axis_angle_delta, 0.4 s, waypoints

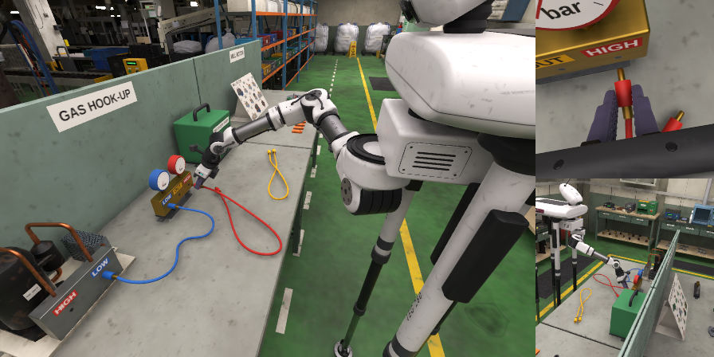R 832 -247 69, 50 1 -87, 1 -100 0, 18. Base. Camera 346 481 637, 21 -81 -55, -97 -25 -2

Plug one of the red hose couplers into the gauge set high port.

position: 1.6 0.0 0.1; rotation: -0.87 -0.25 0.43 0.1; gripper: 0.0
base: 0.0 0.0 0.0
